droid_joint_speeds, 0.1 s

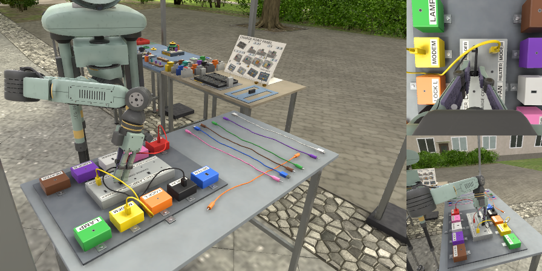R joints 53 107 -84 120 -87 101 -45, 663 -18 84, 13 -33 -93, -94 -35 -1, 17. Torso joints 617. Base. Camera 1465 -74 628, -82 34 -46, 37 93 3

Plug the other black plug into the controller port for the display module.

[-0.01, -0.03, -0.05, 0.01, -0.04, -0.03, 0.02, 0.93, -0.001, 0.000, 0.000, 0.00]
